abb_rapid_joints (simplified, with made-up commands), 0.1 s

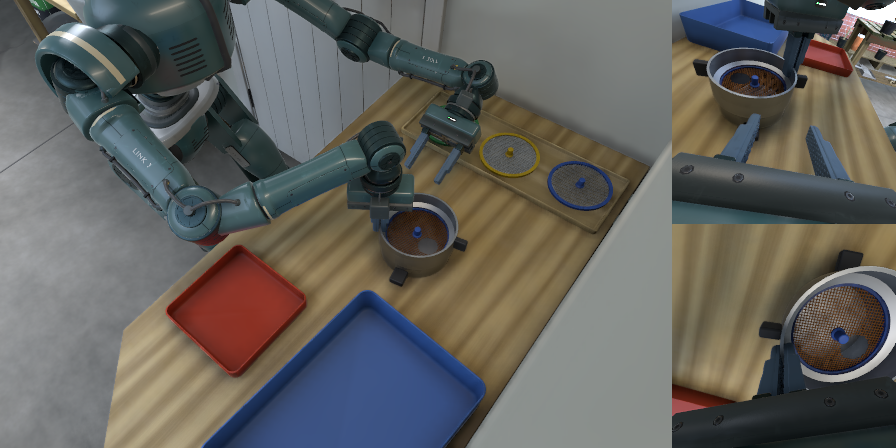R joints 71 21 -64 74 -113 103 114, 549 -120 76, 0 0 -100, 92 39 0, 3. L joints 55 9 -25 48 -90 92 -81, 574 29 84, -16 -88 -44, -98 17 1, 57. Torso joints 355. Base. Camera 778 -624 879, -31 48 -82, 88 47 -6
T_ROB_R: MoveAbsJ [71.3,20.7,-63.6,74.3,-112.9,103.0,114.1], v10, fine, tool0;
T_ROB_R: g_MoveTo 3.0;
T_ROB_L: MoveAbsJ [55.2,8.8,-25.2,47.9,-90.3,91.9,-81.0], v10, fine, tool0;
T_ROB_L: g_MoveTo 57.4;
Set_torso [355.3];
Set_base [0.0,0.0,0.0];

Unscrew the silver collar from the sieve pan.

T_ROB_R: MoveAbsJ [71.3,26.4,-67.2,85.0,-108.5,102.7,124.7], v500, fine, tool0;
T_ROB_R: g_MoveTo 0.0;
T_ROB_L: MoveAbsJ [54.9,8.7,-25.3,48.6,-90.4,91.6,-80.5], v30, fine, tool0;
